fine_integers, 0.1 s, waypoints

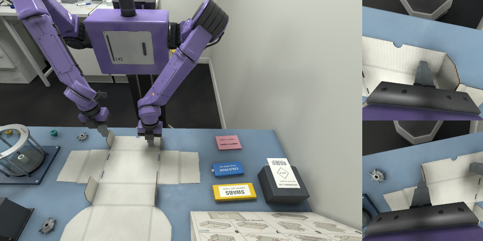R 421 -93 82, 0 8 -100, 1 100 8, 0. L 424 91 15, 1 -8 -100, 2 100 -8, 0. Base. Camera 883 211 655, -68 2 -73, 1 100 2
42120,-9275,8157,201,31376,1283,0,42381,9069,1506,244,31302,-1299,0,0,0,0

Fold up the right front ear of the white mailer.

42265,-5593,3228,143,31388,1351,0,42392,8864,1179,216,31355,-1428,0,-2,0,-4
